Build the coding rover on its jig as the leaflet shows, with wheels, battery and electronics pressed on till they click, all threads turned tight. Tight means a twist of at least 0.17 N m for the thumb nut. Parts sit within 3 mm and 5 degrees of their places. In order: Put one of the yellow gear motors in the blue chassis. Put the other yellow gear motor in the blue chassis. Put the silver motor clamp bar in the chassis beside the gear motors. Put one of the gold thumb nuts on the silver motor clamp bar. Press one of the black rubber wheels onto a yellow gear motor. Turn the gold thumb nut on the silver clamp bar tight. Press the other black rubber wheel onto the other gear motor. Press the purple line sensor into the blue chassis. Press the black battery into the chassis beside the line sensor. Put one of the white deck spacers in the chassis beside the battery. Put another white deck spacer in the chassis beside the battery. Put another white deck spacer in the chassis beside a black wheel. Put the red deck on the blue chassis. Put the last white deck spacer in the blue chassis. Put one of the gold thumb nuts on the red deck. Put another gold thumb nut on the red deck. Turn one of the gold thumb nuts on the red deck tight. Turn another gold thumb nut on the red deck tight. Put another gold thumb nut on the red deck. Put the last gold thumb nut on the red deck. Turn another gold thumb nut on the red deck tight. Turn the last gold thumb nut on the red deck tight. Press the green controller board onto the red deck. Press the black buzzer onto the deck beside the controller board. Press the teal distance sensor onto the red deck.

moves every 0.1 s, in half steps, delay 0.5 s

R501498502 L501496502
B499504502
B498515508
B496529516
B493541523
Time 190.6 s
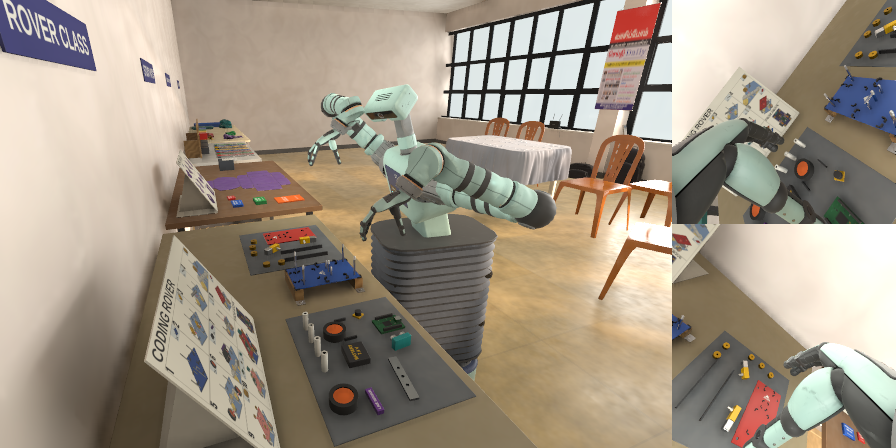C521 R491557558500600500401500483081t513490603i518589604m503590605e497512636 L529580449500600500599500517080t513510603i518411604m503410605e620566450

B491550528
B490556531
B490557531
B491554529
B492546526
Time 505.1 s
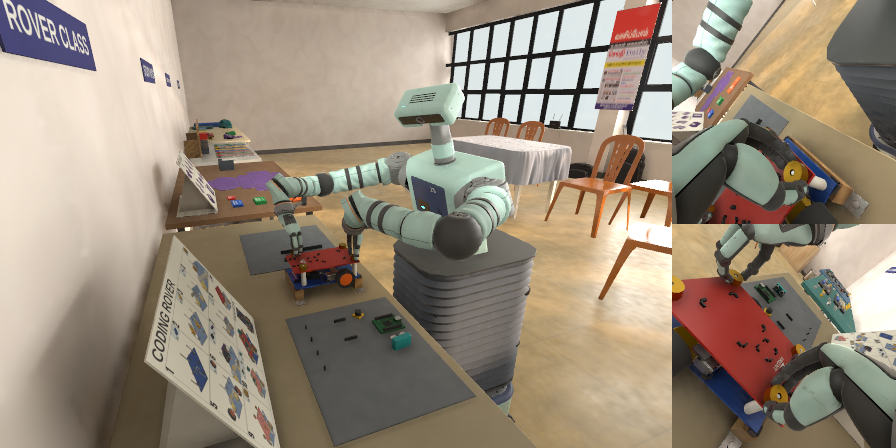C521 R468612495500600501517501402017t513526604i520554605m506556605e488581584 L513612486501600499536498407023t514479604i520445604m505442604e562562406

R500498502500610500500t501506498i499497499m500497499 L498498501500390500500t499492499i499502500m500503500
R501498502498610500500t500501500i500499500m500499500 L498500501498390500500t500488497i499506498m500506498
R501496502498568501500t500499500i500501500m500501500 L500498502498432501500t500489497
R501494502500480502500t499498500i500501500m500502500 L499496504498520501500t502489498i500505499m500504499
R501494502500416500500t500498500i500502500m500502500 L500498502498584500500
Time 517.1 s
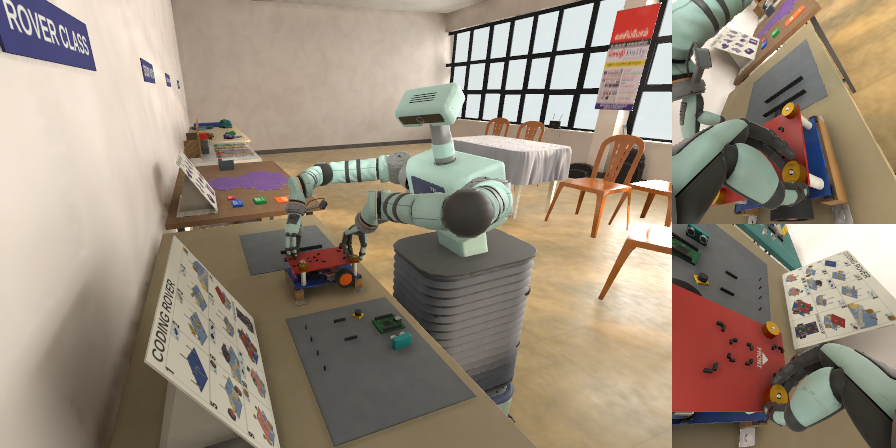C521 R469613495500600501455501411017t512525604i520554605m506556605e487570589 L514612486502600499585498447027t513480605i520440606m505442605e561551408

R503492503500434500500t500498500i500502500m500502500 L501498502498566500500t501486496i499507498m500507498
R504492501500398500500m500502500 L502498500498602500500
R502494500500390500500 L502498499500608500500i499505499e572540433
R501496502498394500500 L502498500500606500500
R500496502496398499500 L500498500500602500500
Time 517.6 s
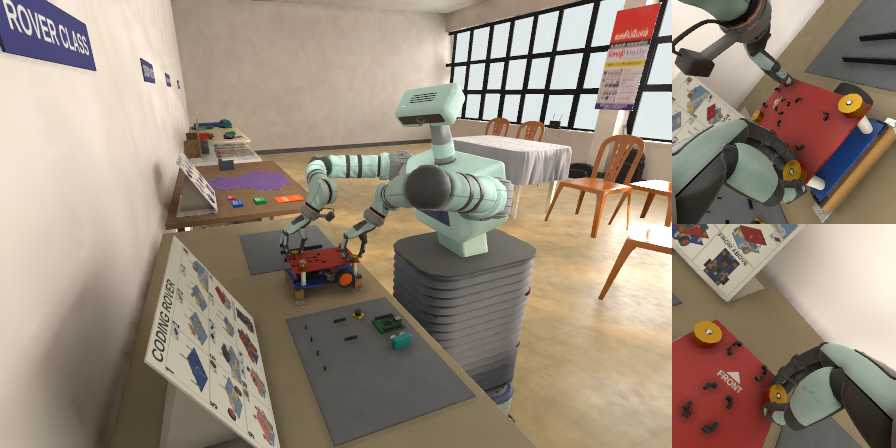C521 R468612495500600500402500478020t513524604i520555605m506557605e486564576 L514612486500600501595500532020t513476604i520444605m505444605e547543423

R500496500496400499500t500499500 L500498500502600500500
R500496500498400500500t499500500i500499500m500498500 L498496500502598500500e500542492
R500496500498398500500t500499500 L498496500502600500500
R500496500498394500500i500500501m500499500 L500498502502606499500t498489497
R502498500498392500500t500503500i500496500m500495500 L501498502502610499500t499495498i500502499m500503499
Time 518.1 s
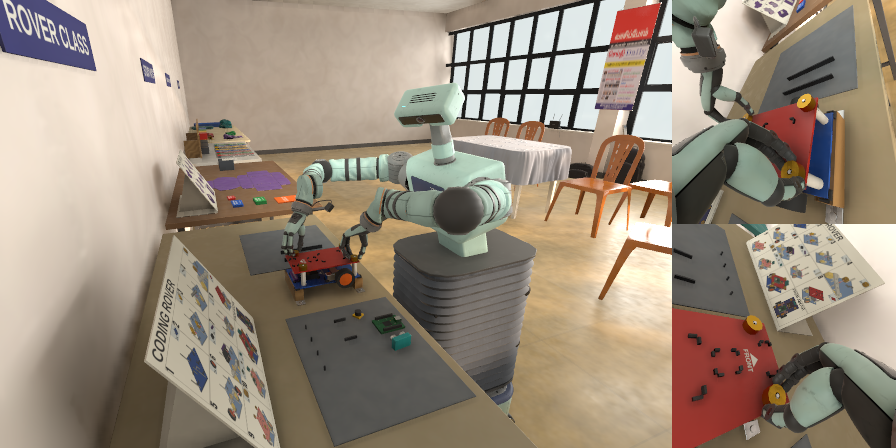C521 R469612495500600502460502408023t513523604i520557605m506559605e487572590 L514613486502600499582498442016t514474604i520446605m505444605e563552407

R504500501500392500500t501504499i500499499m499498499 L501496504502610500500t499500500i500500499m500499500
R504500501500450500500t501509498i499496498m499496498 L501494504500552500500t500501500i500499500
R504498501500540502500t501513496i499496498m499495497 L501492502498462500500t500501500i500498500m500498500
R505498503501594502500 L503492503498408500500t499502500i500498501m500497500e548472464
R503496503502608500500m500496499 L503494503500394500500i500498500
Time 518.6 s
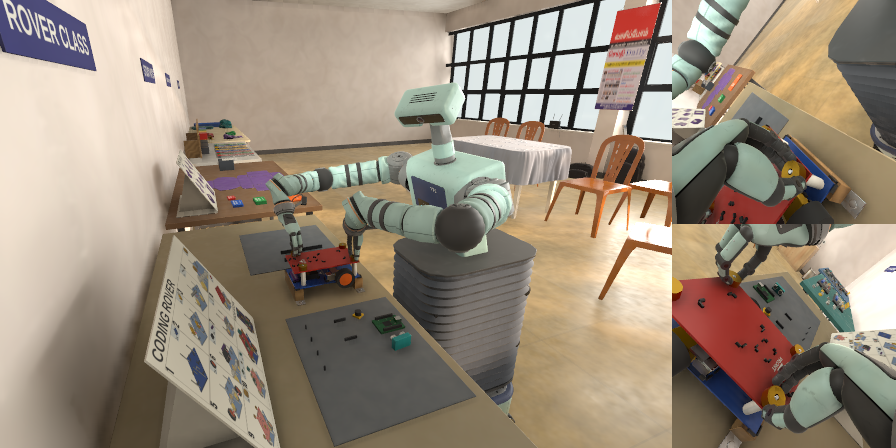C521 R468612495500600500555500416023t513522604i520557606m506557605e487577574 L514613486500600499497499400017t514475604i520446605m505445605e556563410

R502496500500606500500i499496499 L502496500500394500500m500499500
R502496500498602501500t503511497i499495499 L502496500500398500500
R502496500498600501500 L504496501500402500500t500501500
R502496500498598500500 L501498502502402500500t499501500
R504498501498600500500 L500496502501398502500t499500500i500499500
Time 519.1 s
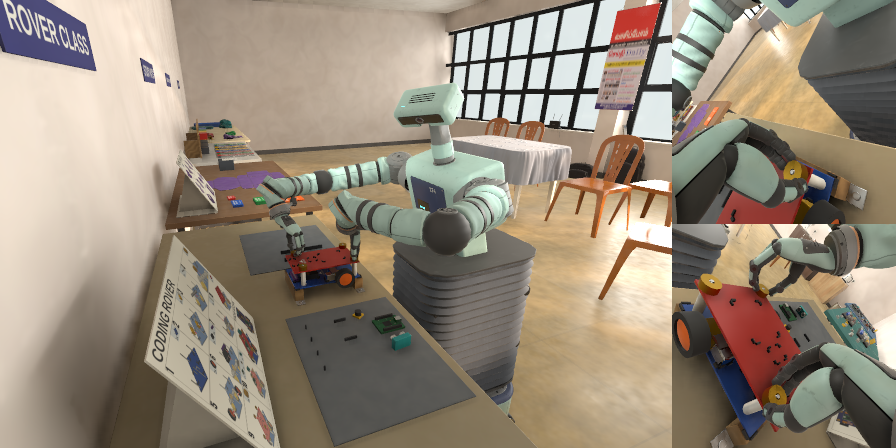C521 R468613495499600501545501411018t512524604i520554604m505555604e487577582 L513612486500600498508498400023t514478604i520443605m505442605e561559407

R502498500500604500500 L500496502500394502500t499495499i500501500m500502500
R502496500500608500500t501507499i500496499m500497499 L500496502500392502500t499497500i500502500m500503500
R502496500502608500500t500502500i500499500m500499500 L500500502500390502500t499496500i500504500m500504500
R502496500502582500500t500499500i500501500m500501500 L500500502498418501500t500502500m500504500
R501494502501498502500t500499500i499502500m500502500 L500498502498502501500t501500500i500499500m500499500
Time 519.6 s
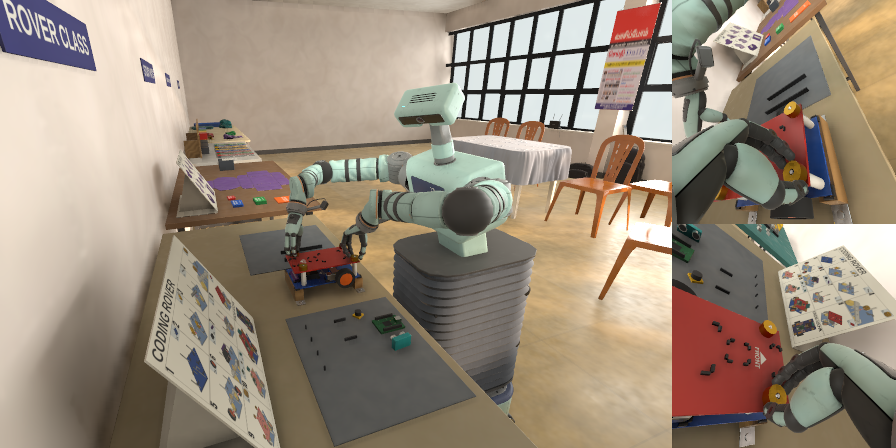C521 R468613495500600501451500413018t513525604i520555605m505555605e487569589 L514612486502600500587498450024t514479604i520442605m505442605e561550409

R503492503502424500500t501499500 L501500502498576500500t502494499i499500500m500501499
R504492501500396500500i500501500 L502498499498604500500t501488497i499502499m500503498
R502494500500392500500 L502498499498608500500t501486497i499505499m500506498
R500496502500394502500 L502498500500604500500t499489497
R500498502498398500500 L500498500502602500500i500506499m500507498
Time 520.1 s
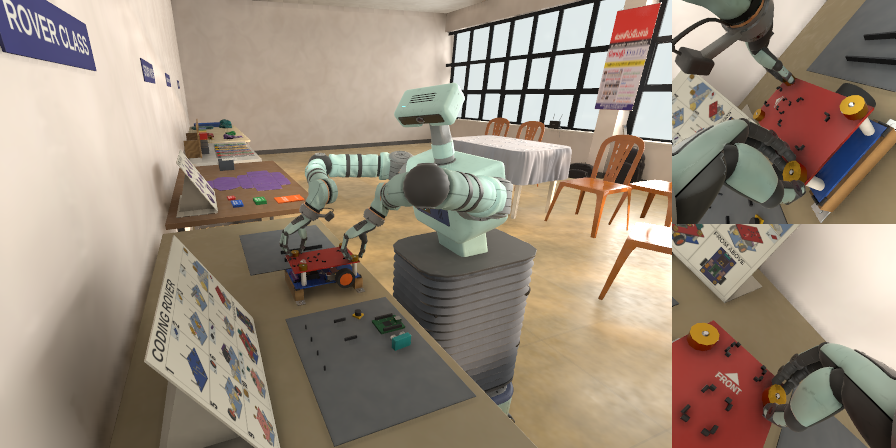C521 R468612495500600500403500476021t512523604i520556605m505556605e486563577 L514612487500600501596500530021t512478604i520445605m505445605e548544422

R500498502498402500500 L498496500502600500500t498490497m500508498
R500496502498402500500t500499500 L498496501502598500500e492540498
R502496500500396500500 L498496501502602499500i499504499
R502498499500392500500t500501500 L500496502502608499500t498491497i499503499m500506498
R502500500500392500500t500503500i500496500m501501500 L500496502502610499500t499496499i500501500m500502499
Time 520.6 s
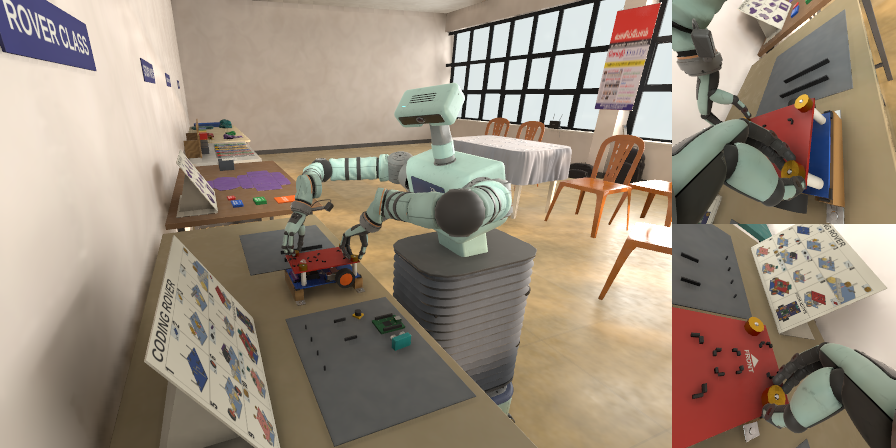C521 R469612495499600501464501407022t513523604i520557605m505558605e487572590 L514613486501600499579498439017t514474604i519445605m505444605e563553406

R502502500500394500500t500499500 L501496504502606499500t500501500i501500500m500499500
R504500501500428500500 L501496504502572500500i500499500m500499500
R504498501500472502500t500504499i500501500m500498500 L501496504502530500500t499501500i500498500m500498500
Rt500510498i499499499m499496499 L503494505t499502500i500497500m500497500
Rt500511498i499498499m499496499 Li500498500
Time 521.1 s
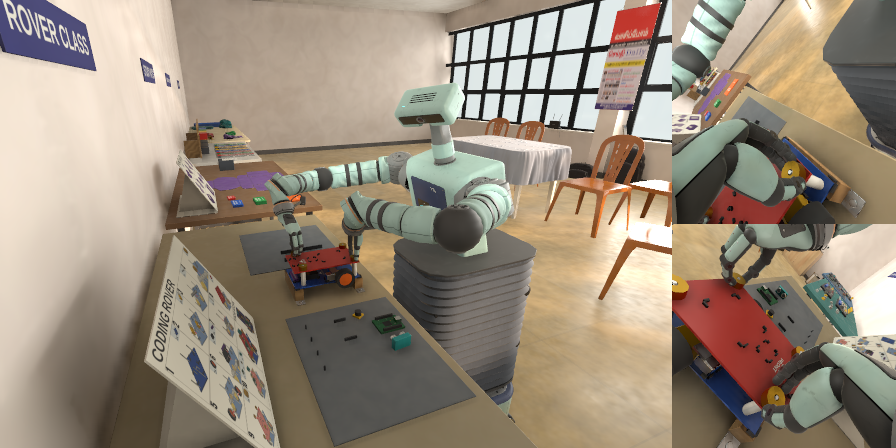C521 R468612495500600500558500419023t513522604i520557605m505558605e487576573 L514613486500600499493499400017t514475604i520446605m505445605e556563410

Rm500497499
R504496501i500497499
R504496501502518500500t502512497i500494499m500495499 L502496500498482500500
R504496501502560500500t502519493i499491497m500492497 L502494500498440500500
R503496503500594500500t503520493 L504492501500406500500t499501500e554478457
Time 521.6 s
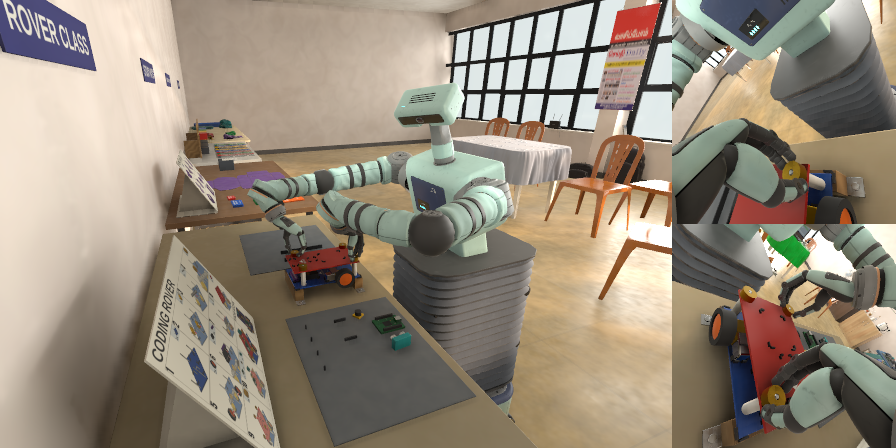C521 R468613495500600499587500450020t513523604i520555605m505556604e489575563 L514612486500600500452500412023t515478604i520443605m505442605e550565415

R503496503498608500500t504522492i498490497m500492497 L504494501500394500500i500499500e557464460
R503496503498608501500 L502496500500392500500
R503496503498604501500t505522491 L502496500500396502500t499501500
R504496501498600500500m499491496 L504498501500400502500
R504496501500600498500 L504498501502400500500
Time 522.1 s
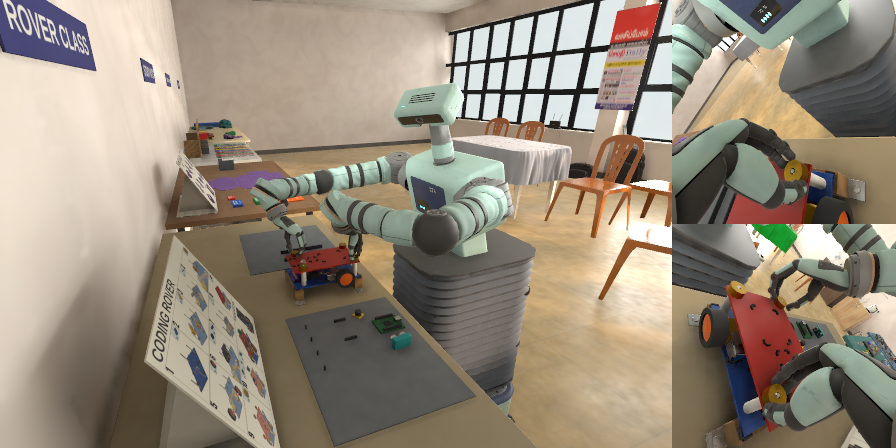C521 R468613495499600501567501426017t512525604i520555605m505555604e487577575 L513612486501600499481499402024t514479604i520442605m505441605e557562410

R502496500500602500500 L502496500502398500500t500499500i500501500m500502500
R502496500500606502500t504520492i498488496 L500494502501394502500t500494499i499502500m500503499
R502496500500610500500t503516494i499491497m500493497 L498496501500390502500t500498500i500501500m500502500
R500496500500610500500t501505498i500497499m500498499 L500500502498390501500t500496500i500504500m500504500
R500494500500594502500t500499500i500501500m500501500 L500500502498406501500t500494499m500503500
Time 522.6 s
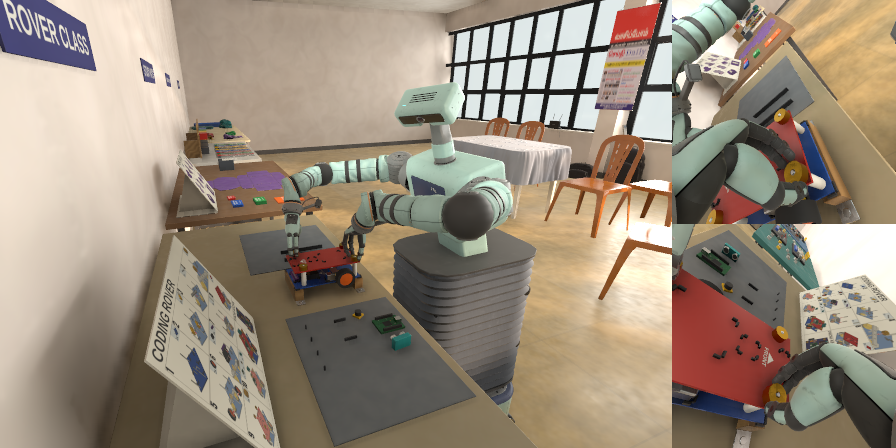C521 R468613496500600501474501403017t512526604i520555605m505555604e487570590 L514612486502600499572498431026t513480604i520442605m505441605e563551407

R502492500501516502500t500499500i500502500m500502500 L500500502498484501500t502484495i499507498m500507497
R502490500501434502500t500499500i500502500m500502500e498520549 L501498502498564500500t503476490i498510496m500510495
R502492500500400500500t500498500i500502500m500502500 L502498499500600500500t502477491
R502494500500392500500m500502500 L502498499500610500500t502477492i499510497m499511496
R501496502500394502500t500499500 L500498500500606500500t501478492m499512496
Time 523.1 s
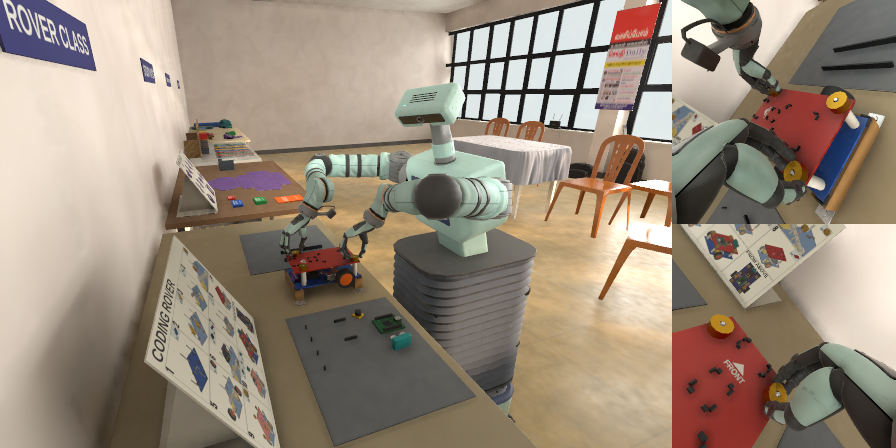C521 R469613495501600500404501470018t512525604i520556605m505555604e487561576 L514612486501600501597499524021t512478604i520444605m505444605e547543424

R499496504498398501500i500499500 L500498500500602500500
R498498501498400500500t500498500 L498498500500600500500t501479492
R500498500499402498500m500499500 L498498500502600500500t500480492i498509497m500511495e497536495
R500498500500400500500t501497500 L498498500504602501500t500481493m500510496
R500498500500394502500t501498501i500501501m501500501 L498496501502606500500t499483494i499507498m500508497
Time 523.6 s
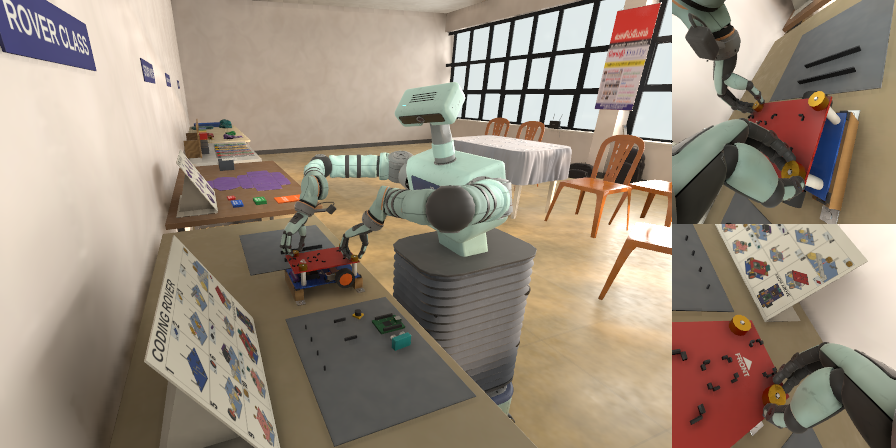C521 R469612495500600501443501418024t512523604i520559605m505559604e487567589 L514613486502600500591498459016t514474604i520446604m505445604e561553408

R502496500500390500500 L500496502502610500500t500492498i500504499m500504499
R504496501500390500500i500501500 L501496504502610499500t499500500i501500500m500500501
R504496501500420500500 L501494504502556499500t500501500i500499500m500499500
R504496501500466502500 L501492504502472500500t500501500i500498500m500498500
R505494503501492502500 L503492503500420500500t499501500i500498500m500497500
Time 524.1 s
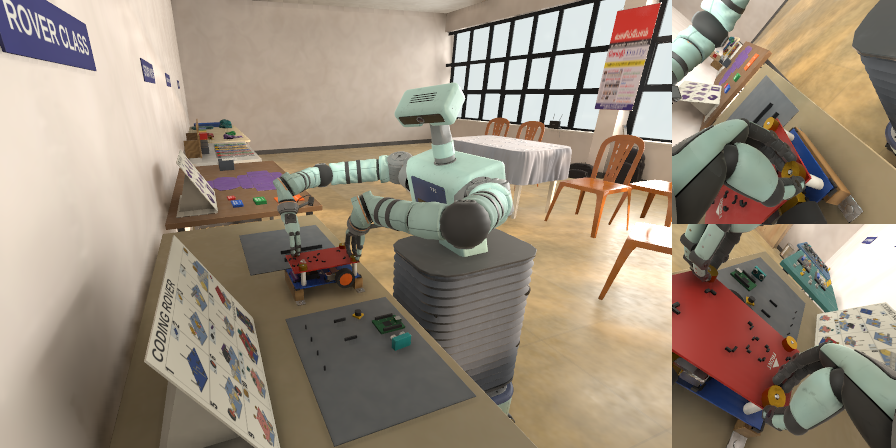C521 R468612495499600501536501407025t512521604i520558605m505558604e487575580 L514612486500600499518498402016t514474604i519446605m505446605e559561408

L503494503500408500500t500502500i500497500m500497500
L501496502500406500500i500498500
L500496500500404500500i499500500m500500499
L500496500500406500500t500501500
Rt500501500 L501496502500406500500t499500500i500499500m501500500
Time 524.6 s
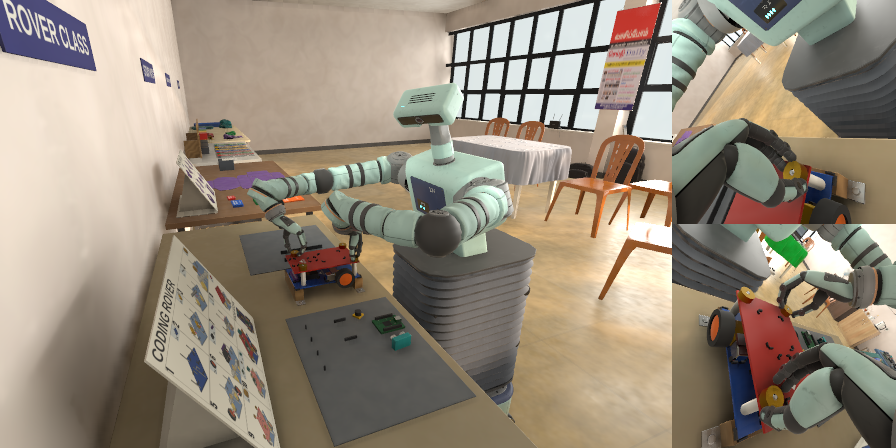C521 R468612495500600499587499450027t513520605i520559605m506559605e488574564 L513612486500600499483499401020t514477604i520444605m505444605e557563409

Rt500503500i500499500m500499500 L501498502500404502500t499497499i500499500
Rt501510498i499496500m500495499 L500496502501404502500t499491499i500502500m500503500
R502500500t500505500i500495500m500495500 L500498502501430502500t500485496i499506499m500506498
R502504500t500499500m500495500 L500502502500468502500t502479493i499510498m499510497
R504504501t500499500i500495500m500501500 L500504502t501485495i499506498m500506498
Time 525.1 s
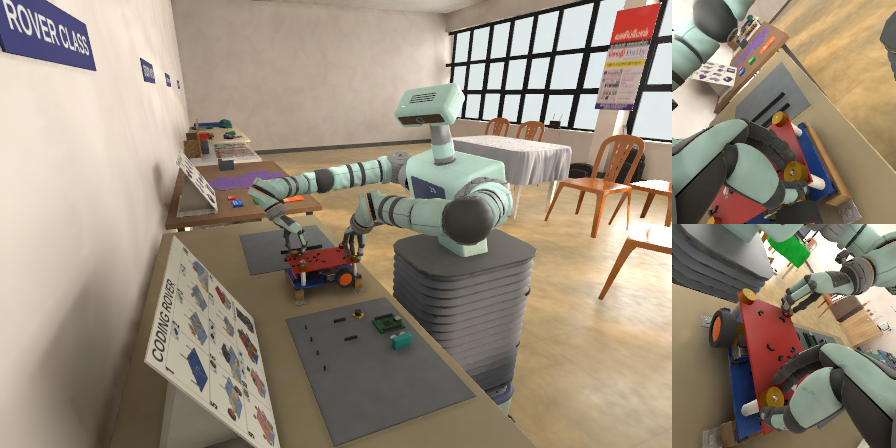C521 R468612495500600500587500450027t513520605i520559605m506559605e489573563 L514612486502600499567498426024t514479604i520443605m505442604e564553406

Rt501508498i499498499m500498499 Lt501492497i500502499m500503499
R501502502500526500500t502519494i499494498m499495497 L498506500500526498500t501499500i500499500m501500500
R501500502500566500500t503524492i499493497m499490496 L500506500499566498500
R502498500500588500500t503524491i499491497m499490496 L500504500498588500500
R502498500498594500500t504524491i498490497 L500502502500594500500
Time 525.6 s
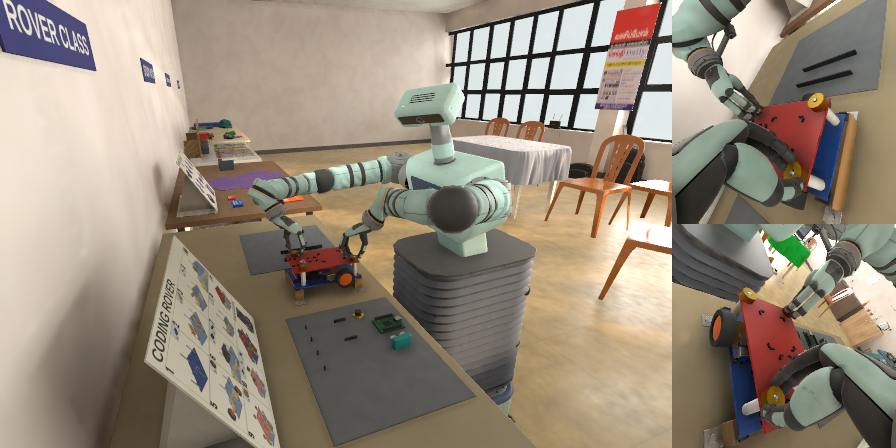C521 R468612495500600500587500450021t513521605i520555605m506555605e489574563 L514612486500600500597500476015t512473603i519446605m505445604e558551411

R503498503498596500500m500490496e498488576 L500498500502596500500t499493499i500502500m499503500
R503498503498596500500 L498498500502596500500t499492498i500503499m499504499
R504498501500594500500i499489496 L498498501502596499500t499491498i500504500
R504498501500594500500 L497496503502596499500t499490497i499505499m500505498
R503498503498596500500 L499496504502596499500t498489496m500505498
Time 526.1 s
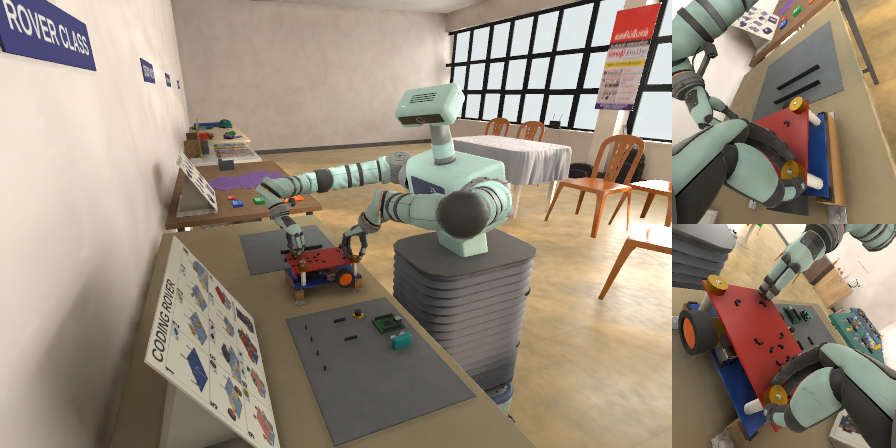C521 R468613495499600501551501414017t512524604i520553605m505554604e487576580 L514613486501600499574498432019t514475604i520444605m506443605e564553406

R503498503498594500500 L499498504502596500500t498487496i499505498m500505498
R501498502500570500500 L499496504502572500500t498487496m500506499
R501496502500532502500 L501496504502532500500t497486495i500506498m500506498
Lt495485495i500507498
Rt504515496i498492498m499492497 L501496504t494484494
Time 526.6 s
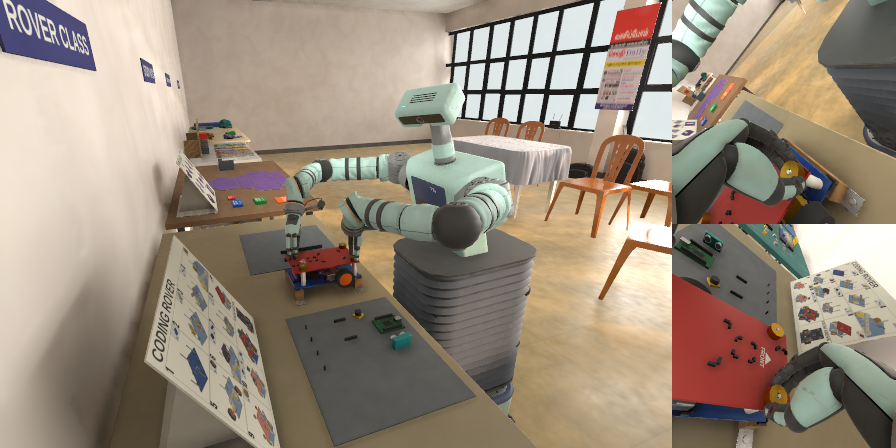C521 R468613495500600501463501407017t511525604i520554605m505555604e487566590 L514613486501600499491499400017t515474604i520445605m505444604e555562411

Rt504514496 Lm500506498
Rt502507498i499496499m500496499 Lt497492498i499503499m500503499
R501496502t499500500i500499500m501500500 L501494506t500501500i500499500m501500500
R503494503t499499500i501501500m501501500 L501492506i500498500m500499500
R503490503t499499500i500501500m500502500 L501490504t500501500i500498500m500498500
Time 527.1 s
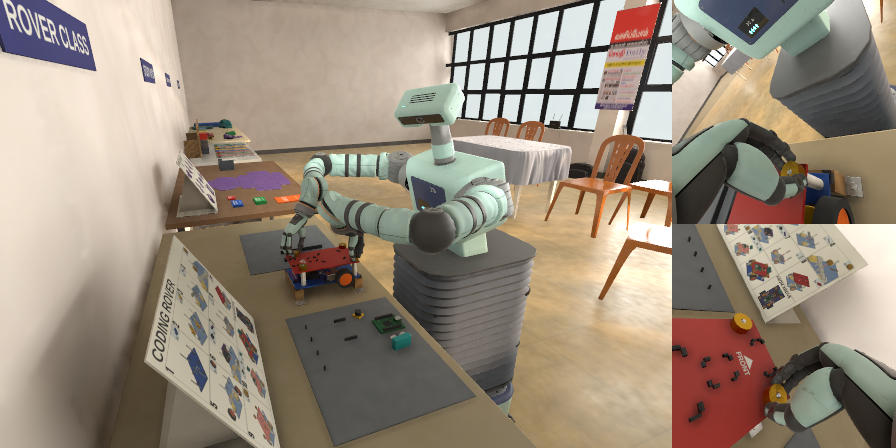C521 R468613495499600500429499429017t512525604i521554605m505555605e487564587 L514613486500600499452499412016t517474604i520446604m504445604e550564415

R503490503500474498500t500498499i500502499m500502499 L501490502500476500500t499501500i500498500m500498500
R504494501500436498500m500502499 L501492502500438500500e533486473
R502496500500412500500t500498500i500501500 L501496502500418500500i499500500e545478466
R501496502500406502500i500501500m500501500e501540502 L502496500502412500500i500501500
R500498502500406502500t500499500 L502498500502410500500i500501500
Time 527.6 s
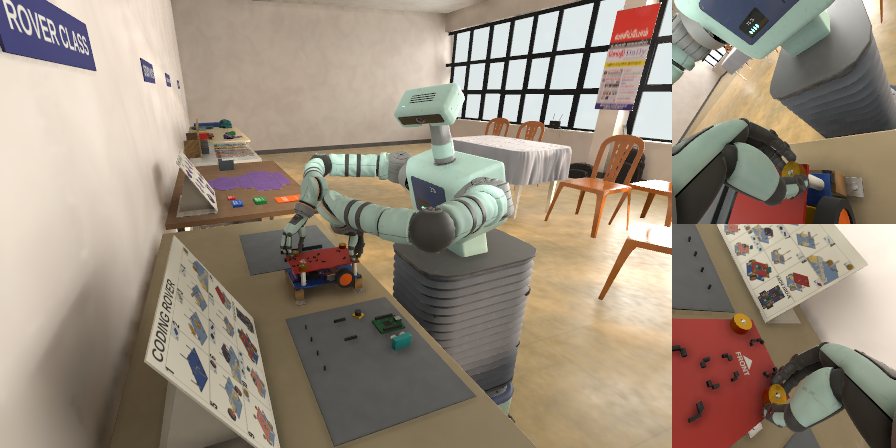C521 R468613495499600500429500429021t512523604i521556605m506556605e487563587 L514612486500600499452499412019t519477604i520445604m504444605e550563415

R500500500500404500500t500499500m500500501 L500498500500410500500
R502498500500404500500t501499501 L502498500500410500500
R504496501498404500500t501499501i499501501m500501501 L504498501500410500500t496501500i500498501
R504496501498404500500t501500500m499500500 L502496500500410500500t495501500i500499501m501500500
R504496501500404500500t501508499i499496500m500496499 L500496502501410502500i500498501m501499501
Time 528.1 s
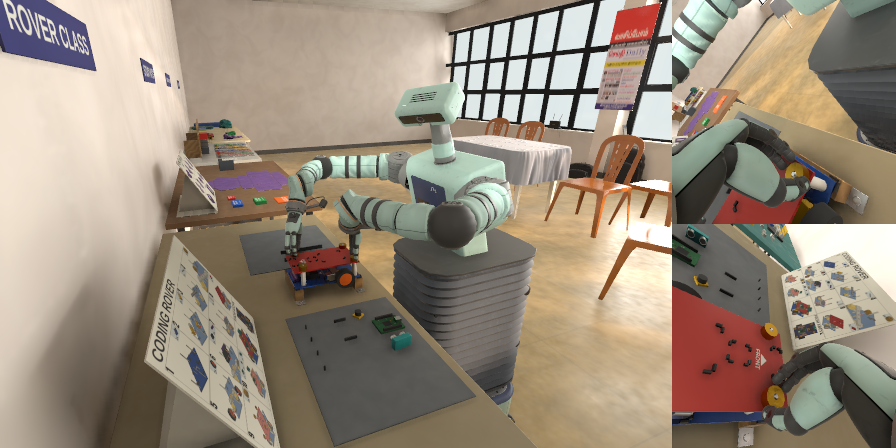C521 R469612496499600501490501401025t512521604i521558605m506559604e487571589 L514612486500600499516499401021t518477604i520444604m505443605e561556407

R502498500501430502500t500503500i500497500m500497500 L500498502501432502500t498496500i500504500
R502502500501470502500t500504500i500494499m500495500 L500500502501468502500i500505500
R504504501t500497500i500495500m500496500 L501502502i500506500
Rt500499500i500498500m500497500 L501502502t501495499i499502499m500504499
R503500503502524500500t501511497i499497499m500497498 L501502502498518500500t502485495i499506497m499508497
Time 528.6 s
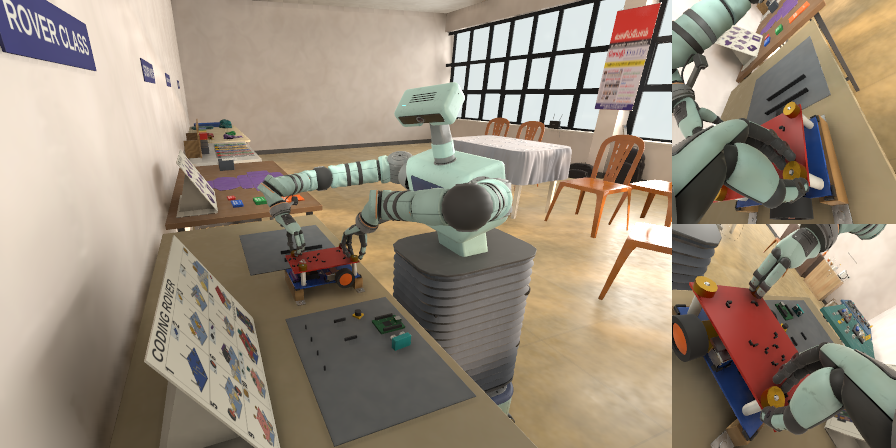C521 R468612496500600499573499432027t512520604i520559606m505559605e488574568 L514612486502600499585498448023t514478604i520443605m505442605e561549409

R501500502502560500500t502522494i499494498m500494497 L502502500499548498500t503476491i498510496m499512495
R501498502500582502500t503527490i499490496m499491495 L502500500500564498500t503476491i498512496
R501498502498588501500t504524491 L501498502500568500500i498513496m500510496
R501498502498588500500t505524491i498488496m499489496e497490571 L500498502500568500500t500478491
R502496500498588500500 L500498502502568500500t498479491
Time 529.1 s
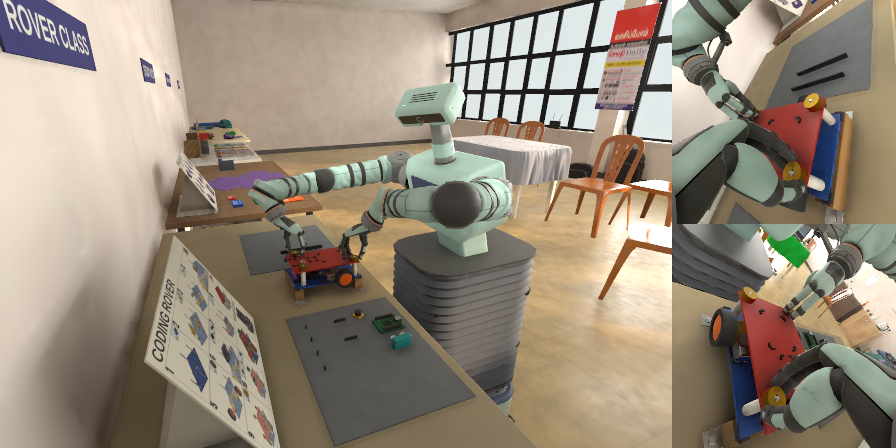C521 R469613495500600500585500448021t513521604i520553605m505554605e488574566 L514612486500600500594500466020t512476604i520445605m506443605e560549410

R502496500498588500500m500488496 L500498502502568500500
R502496500498588500500t509523491 L500496502502568500500t495480492
R502496500498564500500t511520493i498491497m500490496 L500496502502552500500
R500496502500528500500t513522492i497490496m500488495 Lt491480492
R500496502500508500500t514523491i497490496 L500496502500506500500
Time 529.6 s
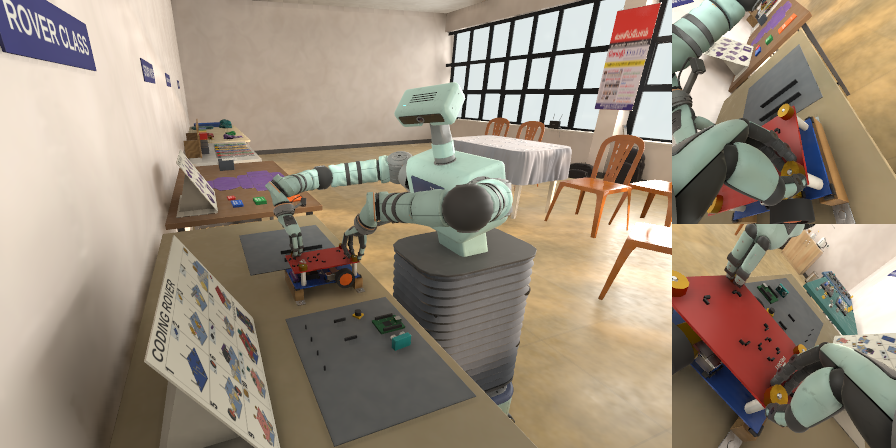C521 R468613495499600501523501403016t509526603i521553605m504555604e487572587 L514613486501600499558499419014t518473604i520447605m504446604e563550407

Rt515523491 L500496502t489481492i498509497
Rt515522492 Lt491482493
Rt507511498i499495499m500494498 Lt494491497i499504499m501504499
R501496502t499500500i500499500m499500500 Lt501500500i501500500m500499500
R501492502t499499500i500501500m500501500 L500492502t500501500i500499500
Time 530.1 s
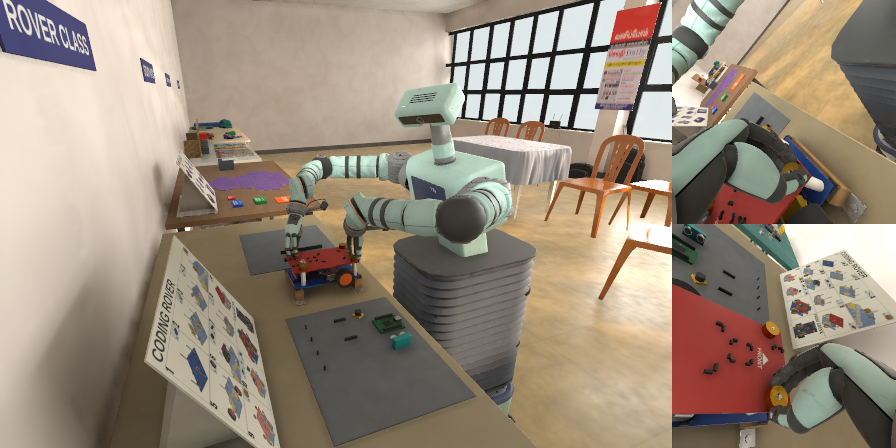C521 R469613495499600500470500405015t505526603i520552605m505555605e487567590 L514613486501600500520500402012t521471603i520448604m504446604e561555408

R501490502t500498500i500501500m500502500 L500490502t500501500i500498500m500498500
R501490502500478500500t501498500i500502500m500502500 L500490502t499502500i500498500m500498500
R501494502502442500500t501497500i500503500m500503500 Lt499502500i500498500m500497500
R501498502500418500500 Lt499502500i500498500m500499500
R502498500500412500500i500502499m500501500 L502498500i500499500
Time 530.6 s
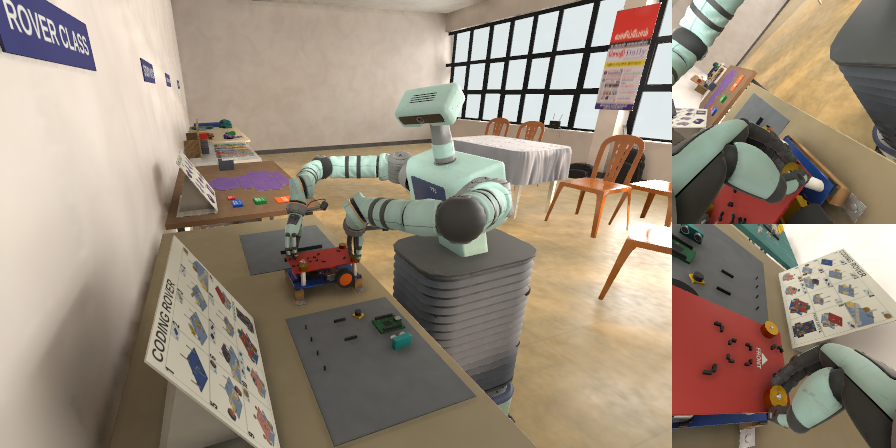C521 R469613495499600500470500405018t505525604i520553605m505556605e487567590 L514613486501600500519500402014t522473604i520447605m504445604e561555408

R502496500500412500500 Lm500501500
R504496499500412500500t503500500i499500500m500499500 Lt496502500i500499500m501500500
R504496499500412500500t507502501 Lt491503501m501500501
R502496500500412500500t507509499i499497500m500496499 Lm501499501
R504500501500436500500t505504501i500497501m500495500 L502500500t495502501i500504501m501503501
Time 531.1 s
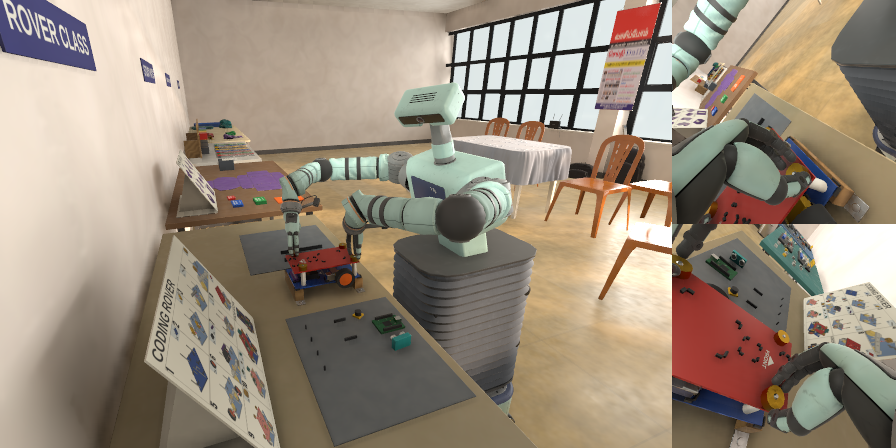C521 R468612496500600500515500401025t505521603i520557605m505559605e487572585 L513612486501600500519500402020t521475604i520444605m504442604e561555408

R504504501501472502500t502498500i500496500m500495500 L502504500t498501500i500504500m500505500
R503504503501494502500t501500500i500501500m499500500 L501504502i500505500m500505500
Rt501511497i500497498m500497498 Lt500495499i499502499m500501499
R501500502502520500500t502521493i499493497m500493496 L501500502t501487497i499505498m500504498
R501500502502550500500t502525491i499489497m500489496 Lt502478493i498509497m500508496
